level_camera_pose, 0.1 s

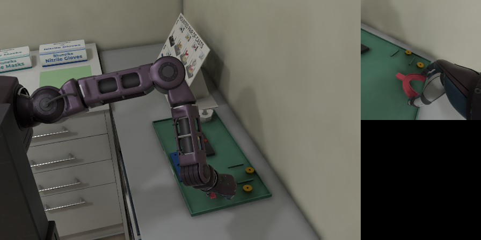R 94 853 849, -8 94 33, 97 0 24, 41, tips 13 3 105, 13 77 105, 5 37 54, -8 34 49, -18 35 44. Base. Camera 903, -2 57 82, 100 3 0
R524713462492594533597500524041t500500500i500500500m500500500r500500500l500500500 B500500500

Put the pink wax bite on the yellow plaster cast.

R522708469497594534600500509026t500508500i499492501
